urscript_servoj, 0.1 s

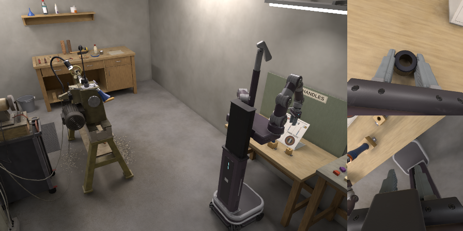R joints -10 3 20 125 0 32 35, 336 -140 430, 1 0 -100, -43 -90 0, 36. L joints 53 92 54 27 130 51 6, 417 437 21, 82 9 -57, 11 -99 0, 39. Torso joints 848. Base. Camera -1439 -1228 1524, 42 76 -49, 88 -48 0
servoj([-0.1710, 0.0559, 0.3409, 2.1749, 0.0009, 0.5624, 0.6173]) # right
rq_move(157) # right
servoj([0.9174, 1.6115, 0.9343, 0.4752, 2.2708, 0.8841, 0.1054]) # left
rq_move(150) # left
set_torso([0.848])
set_base([0.000, 0.000, 0.0000])

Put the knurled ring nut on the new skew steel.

servoj([0.9157, 1.6096, 0.9352, 0.4767, 2.2719, 0.8824, 0.1066]) # left
rq_move(177) # left
set_base([0.000, 0.000, 0.0001])
